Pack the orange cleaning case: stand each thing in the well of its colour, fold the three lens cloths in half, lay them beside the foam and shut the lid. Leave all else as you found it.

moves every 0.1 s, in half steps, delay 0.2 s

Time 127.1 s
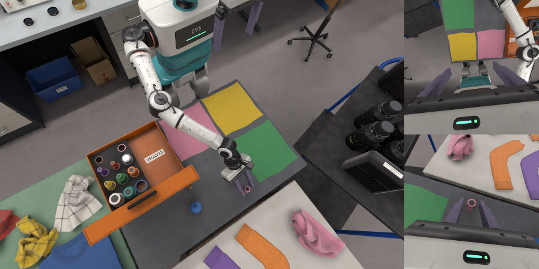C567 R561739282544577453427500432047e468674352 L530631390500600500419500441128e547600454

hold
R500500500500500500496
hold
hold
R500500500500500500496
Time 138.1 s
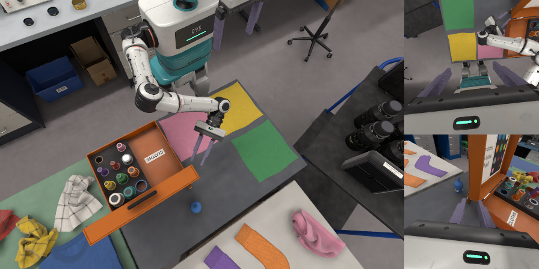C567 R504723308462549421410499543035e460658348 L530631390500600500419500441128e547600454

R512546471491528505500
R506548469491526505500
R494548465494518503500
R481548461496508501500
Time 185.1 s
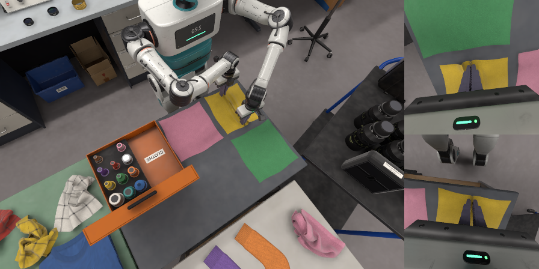C567 R538750416500600499585500552007e487671363 L564750373500600500414500448002e584648436

R500482500500500500495 L502482500
R498478500 L500478500
R500478500 L500478500
R500478500 L500478500
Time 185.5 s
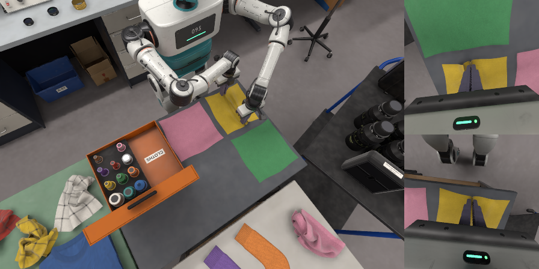C567 R539748416500600500585500552006e487670363 L565748373500600500414500448002e585647437

R500480500 L500478500
R500482500 L500480500
R500488500
L500498500
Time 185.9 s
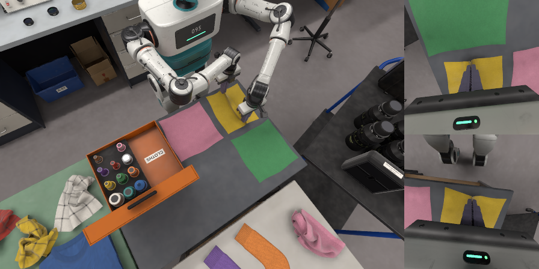C567 R539743416500600500585500552002e486667363 L565742373500600500414500448002e585644438

L500500500
hold
hold
R500486500 L500486500
R500472500 L500472500
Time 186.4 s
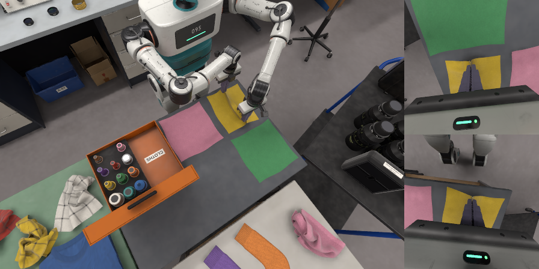C567 R539741416500600500585500552002e486666363 L564741373500600500414500448002e585643438

R500462500 L500462500
R500458502 L500458500
R500456500 L500456500e495474509
R500456500 L500456500
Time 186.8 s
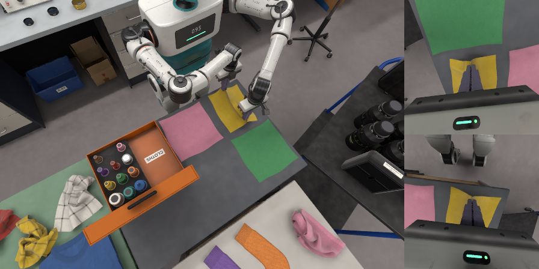C567 R539736416500600500585500552002e486664363 L564736373500600500414500448002e585641440

R500456500 L500456500
R500456500 L500456500
R500456500 L500456500
R500456500 L500456500
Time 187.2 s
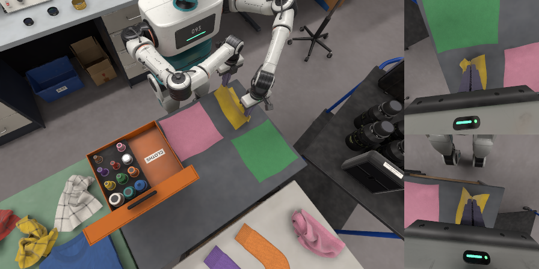C567 R539726416500600500585500552002e486659363 L565726373500600500414500448002e584636442

R500456500 L500456500
R500456500 L500456500
R500456500 L500456500e491478507
R500458500 L500456500
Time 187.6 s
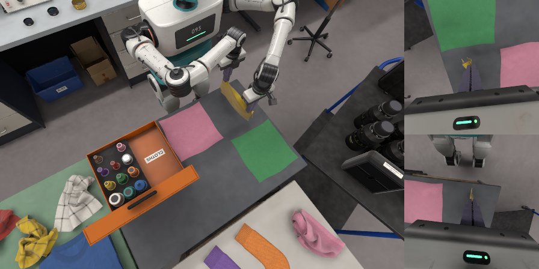C567 R539717416500600500585500552002e485654363 L564717373500600500414500448002e584632444

R500464500 L500462500
R500470500 L500472500
R500484500 L500486500
R500496500
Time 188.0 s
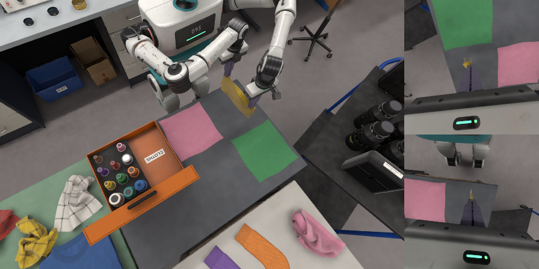C567 R538707416500600500585500552002e485648364 L564706373500600500414500448002e582628445

hold
L500500500
hold
hold
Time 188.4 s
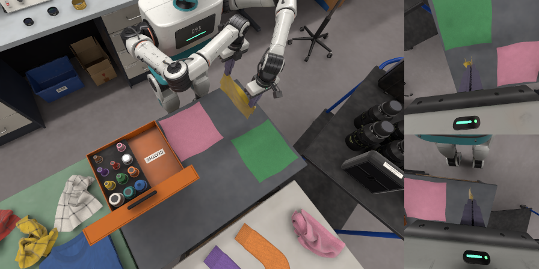C567 R539705416500600500585500552002e485648364 L564705373500600500414500448002e582628445

hold
hold
hold
hold
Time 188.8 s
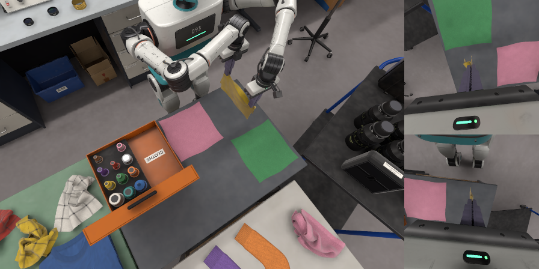C567 R539705416500600500585500552002e485648364 L564705373500600500414500448002e582628445

hold
hold
hold
hold
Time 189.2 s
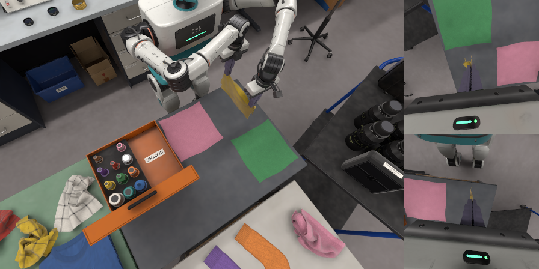C567 R539705416500600500585500552002e485648364 L564705373500600500414500448002e582628445

hold
hold
hold
B500500499
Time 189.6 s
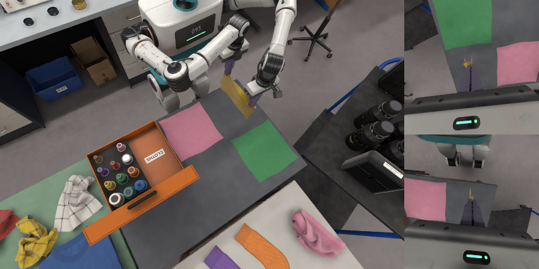C567 R539705416500600500585500552002e485648364 L564705373500600500414500448002e582628445

B500500492
B500500480
L498500498 B500500468
B500500457
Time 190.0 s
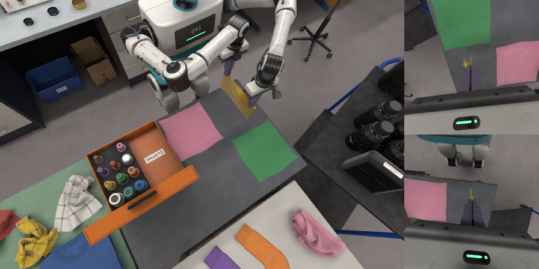C567 R537705415500600500587500550002e482648364 L562705371500600500413500451002e581628442

R498500498 B500500446
B500500438
R498500500502502500500 L498500498 B500500432
B500500428
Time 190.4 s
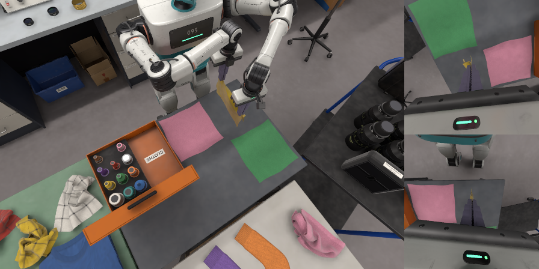C567 R528705406500600500594500535002e466648365 L546705358500600500406500465002e576628426

B500500425
L498500502498502500500 B500500424
B500500426
L500498500 B500500430
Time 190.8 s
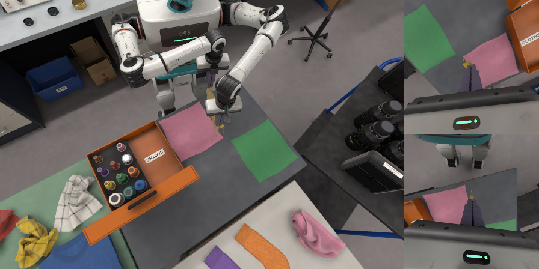C567 R513705396500600500599500512002e443648370 L519705346500600500401500487002e564628405

B500500436
B500500444
L502500500 B500500453
B500500464
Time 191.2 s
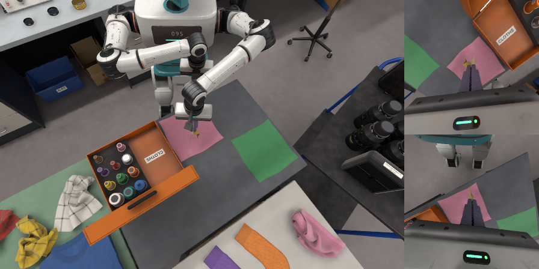C567 R499705391500600500600500495002e428648377 L496705340500600500400500506002e553627392

B500500475
R502500500 L502500500 B500500488
L504500501
hold
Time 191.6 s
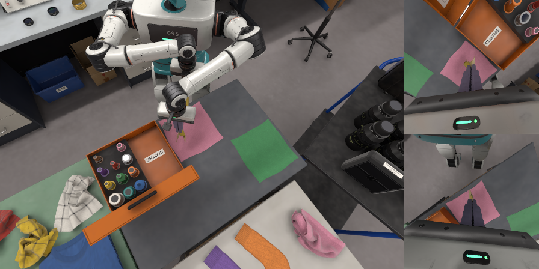C567 R491705389500600500599500485002e418648383 L484705339500600500401500516002e544627384

hold
hold
hold
hold
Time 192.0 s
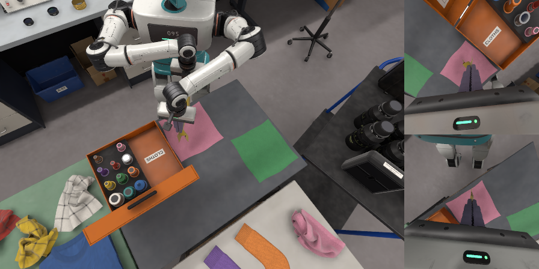C567 R492705389500600500599500485002e417648383 L484705339500600500401500515002e544627384

hold
hold
hold
hold
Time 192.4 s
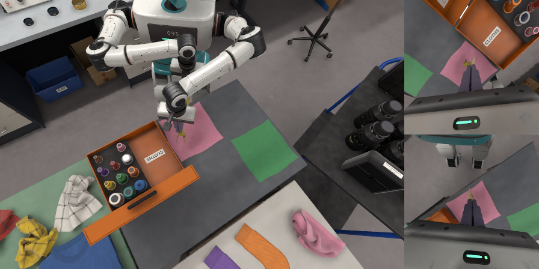C567 R492705389500600500599500485002e417648383 L484705339500600500401500516002e544627384

hold
hold
hold
hold
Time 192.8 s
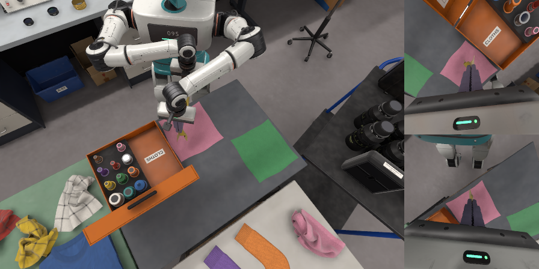C567 R492705389500600500599500485002e417648383 L484705339500600500401500516002e544627384

hold
hold
hold
hold
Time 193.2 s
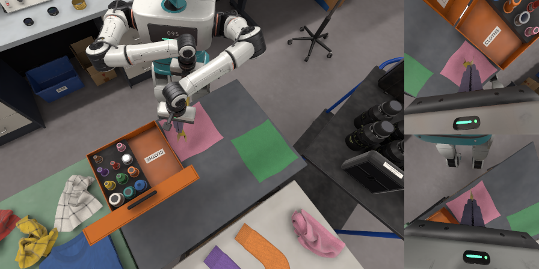C567 R492705389500600500599500485002e417648383 L484705339500600500401500516002e544627384

hold
hold
hold
hold
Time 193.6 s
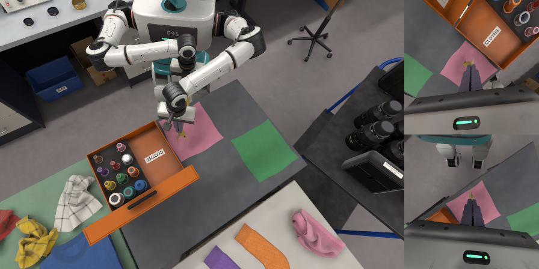C567 R492705389500600500599500485002e417648383 L484705339500600500401500516002e544627384

R491498493500496502500 L497500492502496502500
R482498486499492504500 L496498483501492504500
R476498481499490504500 L495498479501490506500
R475496479501488506500 L493498477501488506500
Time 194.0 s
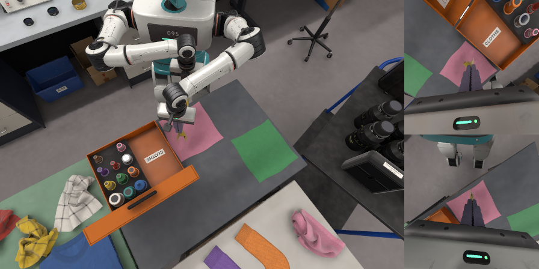C567 R490705388499600500599501488002e416648383 L484705337498600500401498513002e544628383

R469496476501488506500 L491496475499486508500
R465496473499486506500e481488504 L490496470499486508500
R463496471499484508500e479474507 L490496468499486510500
R462496467499484508500e481476508 L490496468499484510500
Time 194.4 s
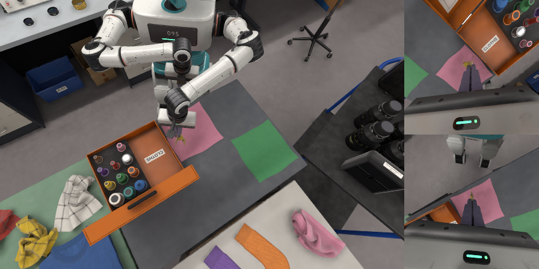C567 R484705383496600500600505496002e414648383 L482704333493600500400493504002e543630382

R459494462499482508500e478470511 L491494464498482512500
R453494460499482510500e478472511 L487494464498480512500
R451494457499480510500e479486507 L487494462498478512500
R449494455499478510500e479482509 L485494460498478514500
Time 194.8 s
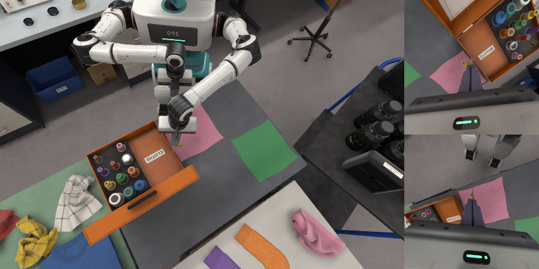C567 R475703376490599499599511509002e409643385 L480703325486599499401485491002e542633381

R446494451498478512500e478478511 L483496457496478516500
R444496448496478512500e479484509 L483496457494478515500
R442498446494476513500 L481498459494476515500
R441498446494476513500 L479498459494476517500
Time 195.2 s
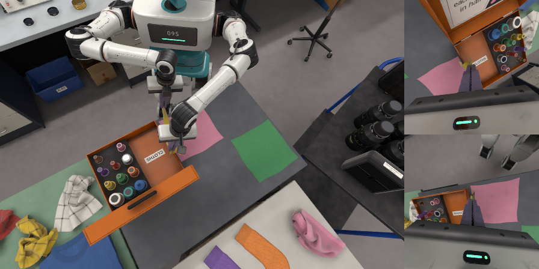C567 R464702365482598496595518525002e404639387 L477702316476597494406475475002e540636379

R440500448494478513500 L477500461494478517500
R444502448494480513500 L477502463492480517500
R448504451494480511500 L476504467490482517500
R449506455494482511500 L478504469490482515500
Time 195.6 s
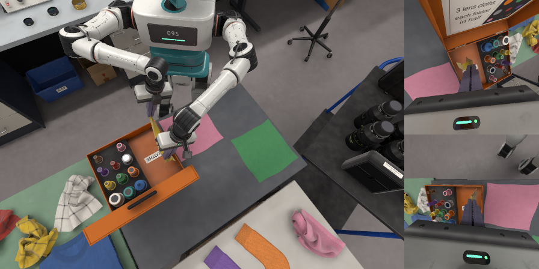C567 R451702354474596488587528540002e398639389 L472702308466593485416463461002e540638378

R453510458492486511500 L476510471492484515500
R457514462493488509500 L473516472492488513500
R462520469495492507500 L471520474492494511500
R467524476495496507500 L471524478495498509500
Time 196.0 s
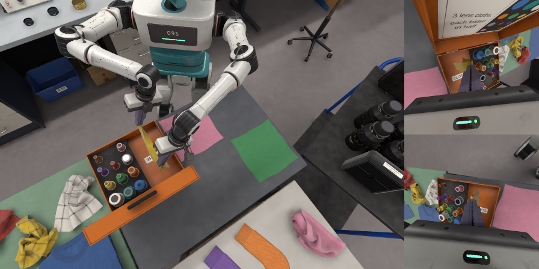C567 R440704344468593481579537549002e394640389 L466704301458587474426451454002e541640378

R470526480495500507500 L472526480495498507500
R472526482497500506500 L474526481495500505500
R474522482 L476520483495500505500
R478516485498500502500 L476516485
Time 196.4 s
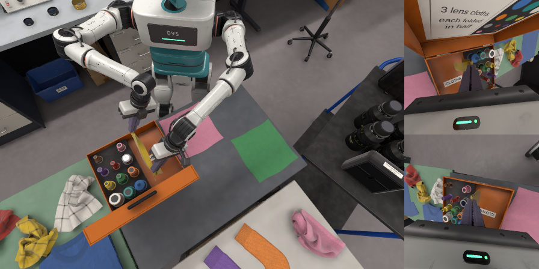C567 R432709339464590477576543549002e391642390 L460709296454583470430445455002e538646376

R479512487 L480512485
R481510489 L481510487
R485508490 L485508490
R489506491 L487506492
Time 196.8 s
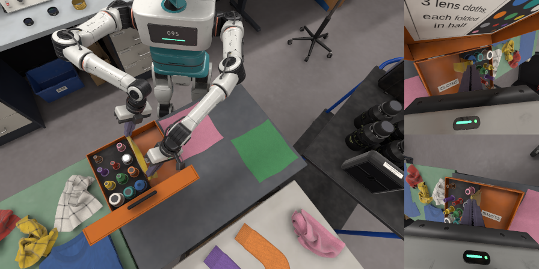C567 R427713335463590476575544549002e389644390 L455713293452582469431443455002e533651375

hold
R498500500
hold
hold
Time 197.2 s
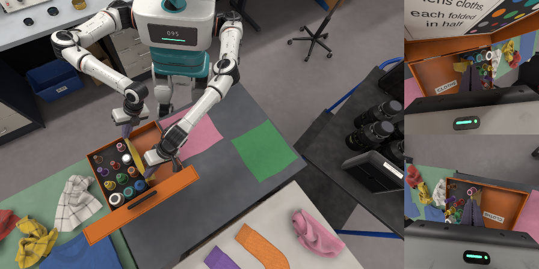C567 R425714334463590476575544549002e387645390 L453714292452582469431443455002e528653375

hold
hold
hold
hold
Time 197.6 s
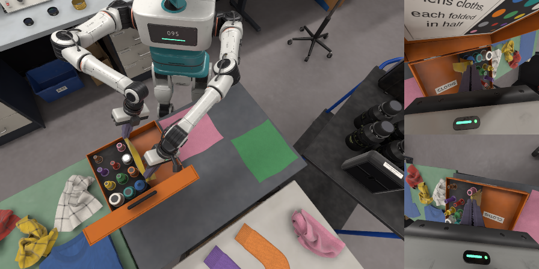C567 R425714334463590476575544549002e387645390 L453714292452582469431443456002e528653375

hold
hold
hold
hold
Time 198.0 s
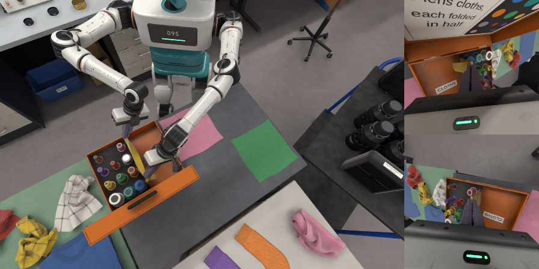C567 R425714334463590476575544549002e387645390 L453714292452582469431443456002e528653375

hold
hold
R504510503 L504510501
R507518505502500498500 L506520503502500498500
R509524507503500496500 L511526506503500496500
